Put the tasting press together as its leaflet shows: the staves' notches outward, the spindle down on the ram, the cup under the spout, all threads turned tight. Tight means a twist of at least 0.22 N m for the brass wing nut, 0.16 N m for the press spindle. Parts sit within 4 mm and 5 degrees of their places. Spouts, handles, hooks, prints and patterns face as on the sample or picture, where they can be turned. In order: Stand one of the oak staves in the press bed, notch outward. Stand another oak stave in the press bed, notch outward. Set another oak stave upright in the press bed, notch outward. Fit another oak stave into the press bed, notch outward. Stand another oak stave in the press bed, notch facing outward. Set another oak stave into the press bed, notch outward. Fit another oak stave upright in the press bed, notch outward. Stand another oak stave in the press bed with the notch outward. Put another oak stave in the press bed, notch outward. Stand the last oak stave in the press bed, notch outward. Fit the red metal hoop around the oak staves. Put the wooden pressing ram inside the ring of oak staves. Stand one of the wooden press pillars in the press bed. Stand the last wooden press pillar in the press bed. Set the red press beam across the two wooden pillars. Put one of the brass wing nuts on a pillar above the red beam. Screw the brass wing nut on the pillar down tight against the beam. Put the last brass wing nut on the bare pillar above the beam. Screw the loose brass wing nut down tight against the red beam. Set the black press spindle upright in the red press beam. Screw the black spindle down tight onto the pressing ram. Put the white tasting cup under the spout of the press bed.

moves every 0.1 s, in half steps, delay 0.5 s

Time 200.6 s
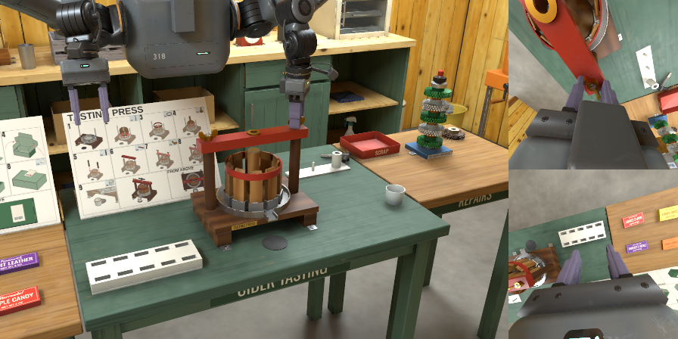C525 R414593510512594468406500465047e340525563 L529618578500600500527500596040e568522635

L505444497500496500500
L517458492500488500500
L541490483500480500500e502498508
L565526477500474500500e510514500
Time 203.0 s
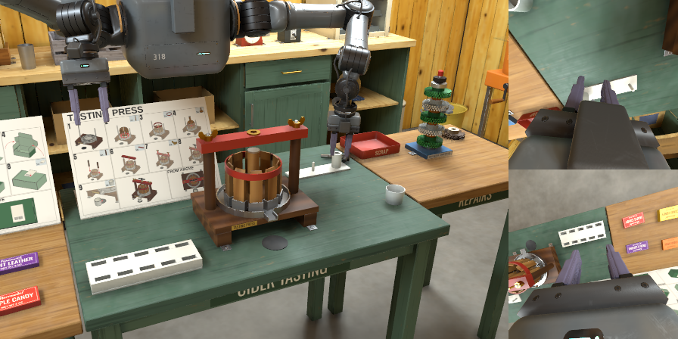C525 R414593510512594468406500465047e340525563 L568658621496600502400496497033e584563687

Re500500500 L519516621504444499500e439458592
L520524608504456499500
L514536577502468500500
L507540542502478500500
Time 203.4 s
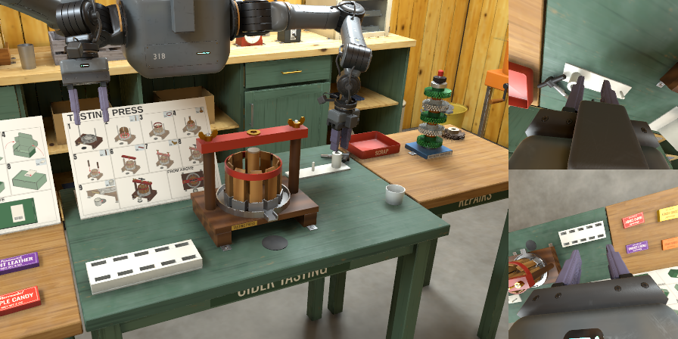C525 R414593510512594468406500465047e340524563 L569659635495600502424497435033e579566702

L503526516502488500500
L501508504
hold
hold
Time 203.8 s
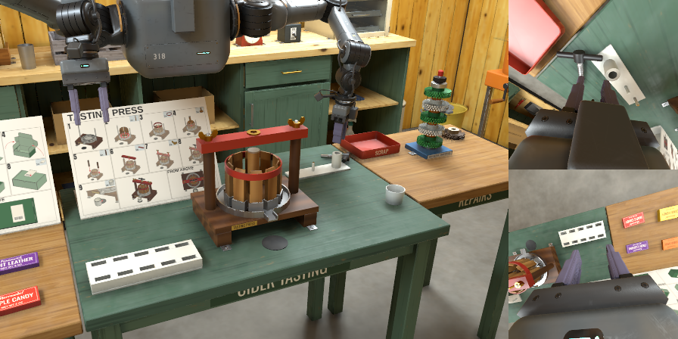C525 R414593510512594468406500465047e340525563 L573662661494600503458500409033e566559723

hold
L498520500500498502500
L496542501
L494552501499498504500
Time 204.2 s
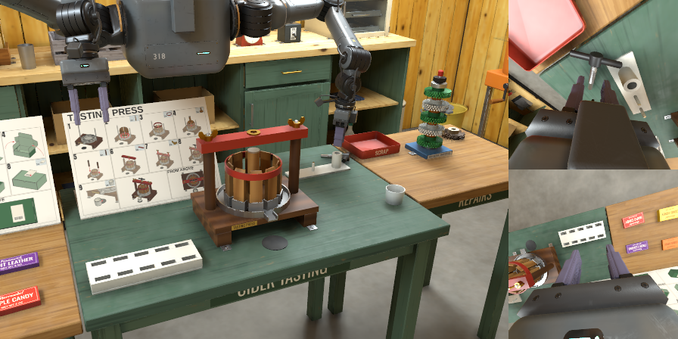C525 R414593510512594468406500465047e340525563 L574667666493600503469501405033e564559725

L496550501499498504500
L496540501500498502500e515512485
L498528500
L498514502
L500504502
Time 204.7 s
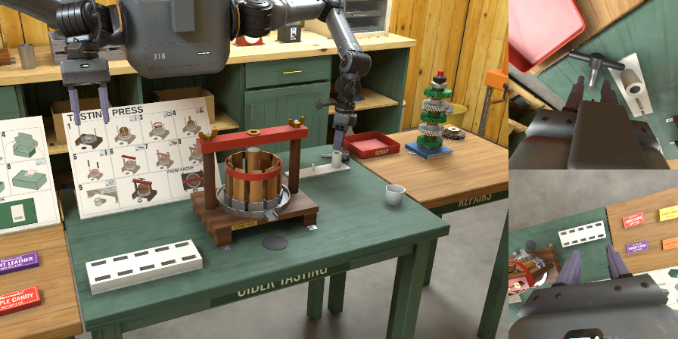C525 R414593510512594468406500465047e340525563 L574672667492600503469501405033e566560723

L500500500
L500500498500500500466
hold
hold
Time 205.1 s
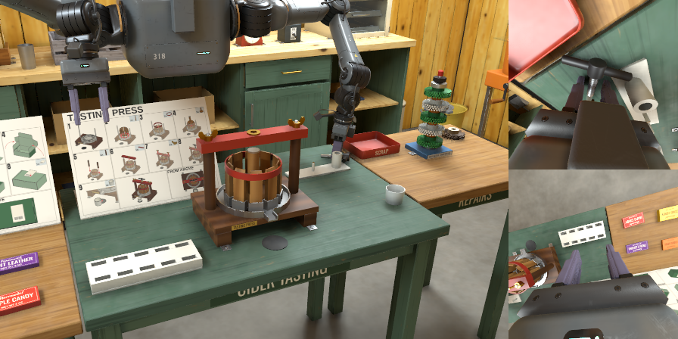C525 R414593510512594468406500465047e340524563 L573681667490599503471500404033e569562718

hold
hold
hold
hold
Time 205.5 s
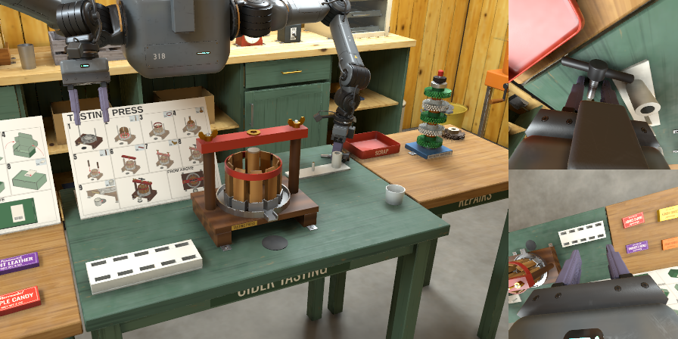C525 R414593510512594468406500465047e340524563 L573682667490600503471500404033e570562718

hold
R521496524504504497500 L500470500
R545492550509506492500e519476502 L500440500
R568488574514510489500e527462505 L500422498498506502500
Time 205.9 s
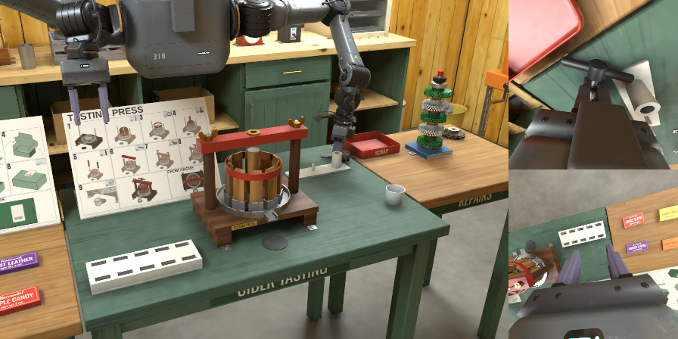C525 R414593510512594468406500465047e340525563 L573682667490600503471500404015e570562718

R580484590518512486500e535468499 L490416492497516507500
R587484596520514486500e540474494 L467418470495540513500
R590484600520514486500e545478491 L447422450492564522500e519482476
R592484600521514485500e549480488 L433424434487576527500e535466454
R592486600521514485500e551482488 L426426429482582530500e538464445
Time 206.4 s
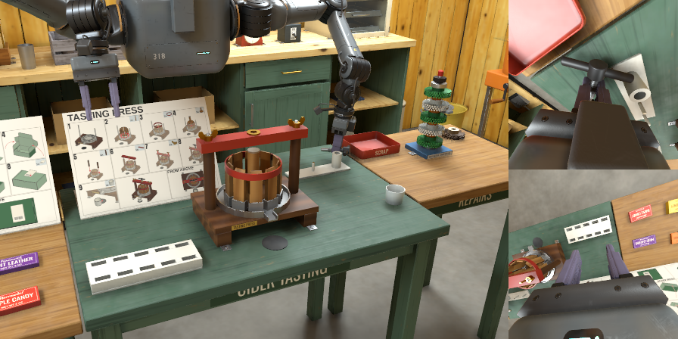C525 R421592517514595471405505468047e342522563 L573673667490599503470500405015e567560721

R592488601522512487500e558492482 L420428427476582532500e536478446
R592488601522512487500e563500477 L417430425472580532500e534496448
R592490601522514487500e565498478 L419430423466580532500
R592492601522514487500e570496484 L419430423462578532500
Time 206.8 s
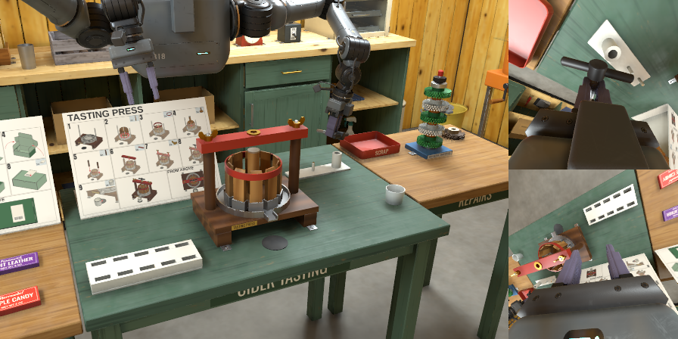C525 R440588538522596482404518480047e351516563 L564655659479598503439490421015e566557723

R592496600524514489500e575500487 L417430423460574533500
R592498600524514489500 L416432421456572534500
R590504598522512489500 L418434421452570532500
R584512591522512489500 L418436419448568533500
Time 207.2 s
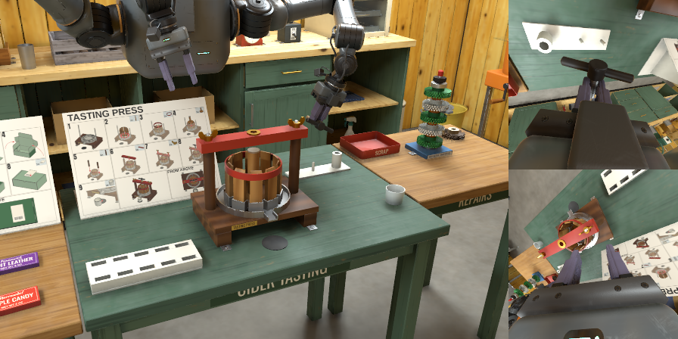C525 R460586560529595495405529494047e363513559 L547640643459591505411462474015e574553711

R563522569519510492500 L416438419446564534500
R541528543513506493500e543520491 L416440417442560534500
R521520520 L418448419441554532500
L423460424443548530500
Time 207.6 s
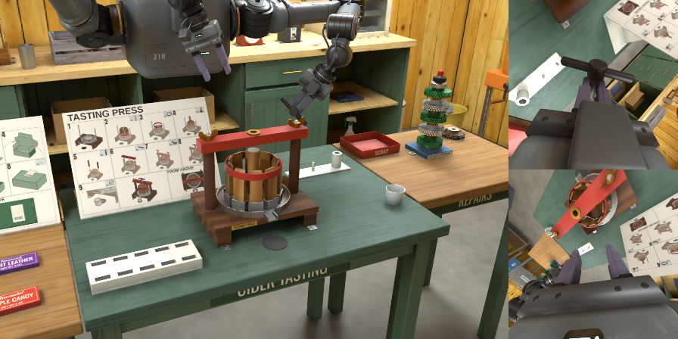C525 R480585582537593507407536509047e380513556 L529625627441581506426444537015e580559698

L441486443454536524500
L462506463467524517500
L482510481482512510500
hold
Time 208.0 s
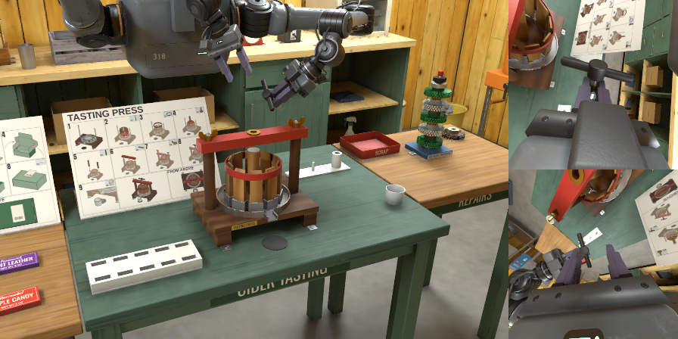C525 R492590595542590515410539519047e395517553 L509611608425565507475461589015e586566675

hold
hold
hold
R511518504500502502500
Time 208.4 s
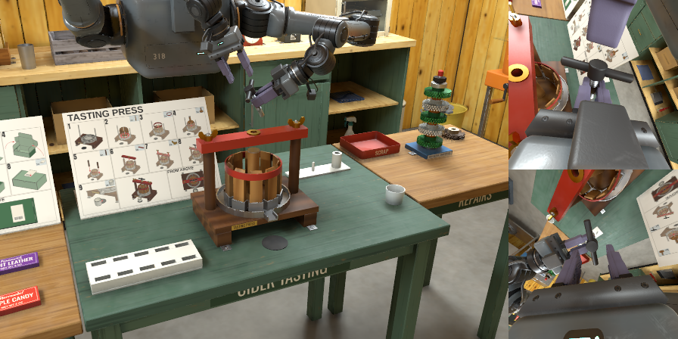C525 R492590595542589516410539519047e395517553 L499610599418557508498483599015e586570666

R520536508501502504500
R524544509501502504500
R520544506
R515536505
R511524504
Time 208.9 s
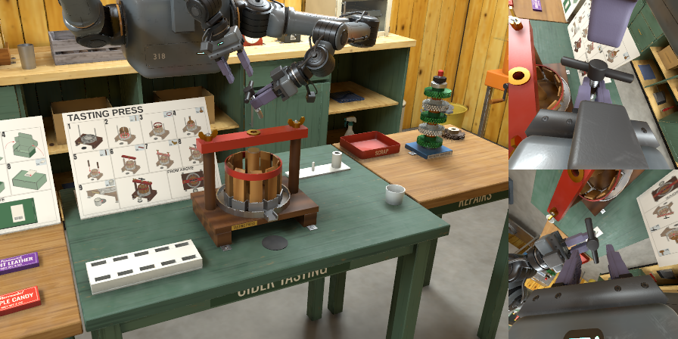C525 R492590595542589516410539519047e395517553 L499610599418557507498484599015e585571665

R507512503
hold
hold
R500500500500500500460
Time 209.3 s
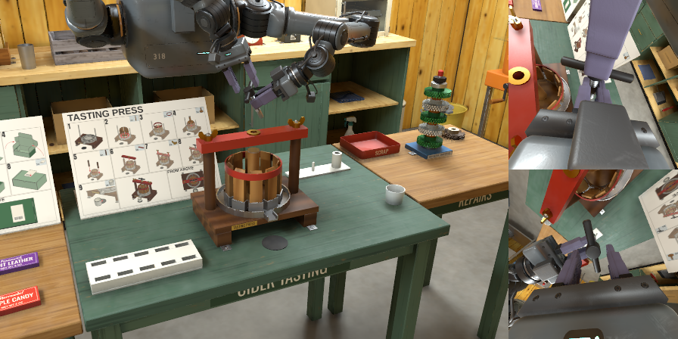C525 R496599597540590516409537521047e404521553 L499610599418557507498484599015e585571665

R500500500500500500460
R500500500500500500460
hold
hold
